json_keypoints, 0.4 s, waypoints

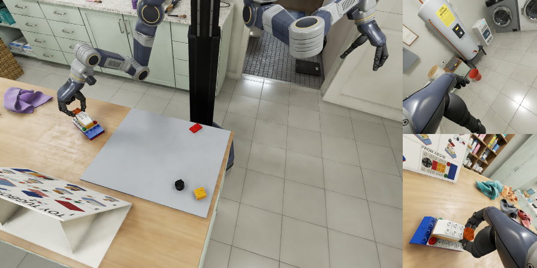R 374 -500 69, 2 -1 -100, 58 -82 2, 24, tips 15 28 124, 23 67 125, 7 67 124, -10 42 56, -22 42 51. L 242 590 260, 0 0 -100, -62 -78 0, 96, tips 15 12 123, 21 -106 124, 4 -106 125, -13 -107 122, -28 -104 102. Base. Camera 1008 10 702, -65 0 -76, -3 100 2
{"right": {"points": [371.7, -498.0, 189.2, 361.3, -481.8, 68.7, 386.6, -517.6, 69.7], "thumb": [15.0, 27.7, 123.7], "index": [23.4, 66.5, 124.8], "middle": [6.5, 66.6, 124.3], "ring": [-10.3, 42.0, 56.0], "little": [-21.8, 41.7, 50.8]}, "left": {"points": [241.0, 589.9, 380.2, 205.4, 544.8, 259.9, 277.6, 635.6, 260.4], "thumb": [15.1, 12.0, 123.1], "index": [21.1, -105.7, 124.2], "middle": [4.0, -106.2, 125.3], "ring": [-12.5, -106.9, 121.5], "little": [-28.1, -104.4, 102.2]}, "base": [0.0, 0.0, 0.000]}

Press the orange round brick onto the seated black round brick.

{"right": {"points": [372.4, -498.9, 189.2, 360.8, -481.2, 68.9, 387.2, -518.5, 69.5], "thumb": [15.0, 25.6, 123.8], "index": [23.5, 67.9, 125.0], "middle": [6.5, 67.9, 124.6], "ring": [-10.5, 42.3, 55.8], "little": [-21.4, 41.6, 50.7]}, "left": {"points": [241.4, 588.9, 380.6, 205.8, 543.9, 260.3, 278.0, 634.7, 260.9]}}
